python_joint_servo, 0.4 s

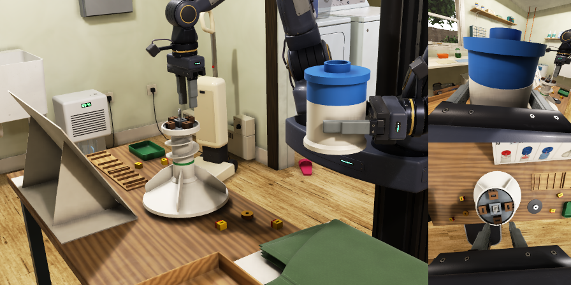R joints -42 28 -52 97 2 62 -8, 456 -235 1019, 0 -1 -100, 3 -100 1, 38. L joints 35 17 -6 121 88 76 29, 461 269 1091, 73 -68 0, -68 -73 0, 98. Torso joints 522. Base. Camera 1086 877 1356, -50 -80 -34, -83 55 -5
right.servo_j([-0.735, 0.497, -0.905, 1.699, 0.034, 1.080, -0.146])
right.gripper.move(0.038)
left.servo_j([0.608, 0.296, -0.107, 2.106, 1.533, 1.323, 0.503])
left.gripper.move(0.098)
torso.move(0.522)
base.move(0.000, 0.000, 0.000)

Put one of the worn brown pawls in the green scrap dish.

right.servo_j([-0.740, 0.514, -0.899, 1.705, 0.051, 1.066, -0.112])
left.servo_j([0.608, 0.295, -0.107, 2.107, 1.532, 1.324, 0.503])
left.gripper.move(0.088)
